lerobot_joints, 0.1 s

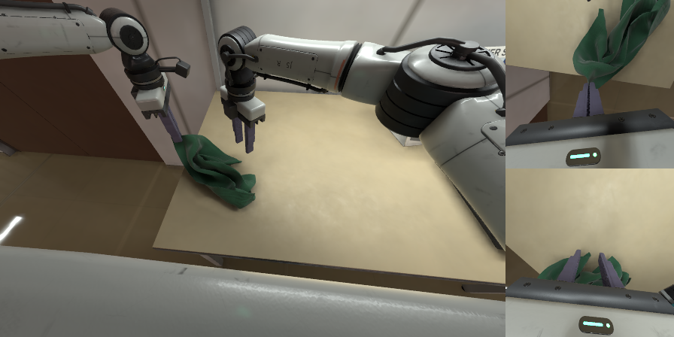R joints 95 -7 -97 56 -82 86 -71, 512 72 879, 0 0 -100, -72 -69 0, 44. L joints 114 46 -119 93 106 -78 -32, 498 276 903, 0 0 -100, -95 -30 0, 2. Torso joints 309. Base. Head 6 54. Camera 142 7 1268, 58 6 -81, 10 -100 0
{"right_j1.pos": 94.6, "right_j2.pos": -6.9, "right_j3.pos": -97.3, "right_j4.pos": 56.0, "right_j5.pos": -82.0, "right_j6.pos": 86.0, "right_j7.pos": -71.4, "right_grip.pos": 34, "left_j1.pos": 114.1, "left_j2.pos": 46.5, "left_j3.pos": -119.3, "left_j4.pos": 92.9, "left_j5.pos": 106.1, "left_j6.pos": -78.1, "left_j7.pos": -32.2, "left_grip.pos": 2, "t1.pos": 308.8, "forward.pos": 0.0, "left.pos": 0.0, "turn_left.pos": 0.0, "pan.pos": 5.7, "tilt.pos": 54.4}

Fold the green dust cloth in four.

{"right_j1.pos": 94.4, "right_j2.pos": -7.1, "right_j3.pos": -97.4, "right_j4.pos": 55.7, "right_j5.pos": -82.0, "right_j6.pos": 85.9, "right_j7.pos": -69.4, "right_grip.pos": 34, "left_j1.pos": 113.9, "left_j2.pos": 46.0, "left_j3.pos": -119.5, "left_j4.pos": 91.7, "left_j5.pos": 106.4, "left_j6.pos": -78.0, "left_j7.pos": -33.8, "left_grip.pos": 0, "t1.pos": 309.6, "forward.pos": 0.0, "left.pos": 0.0, "turn_left.pos": 0.0, "pan.pos": 5.7, "tilt.pos": 54.4}
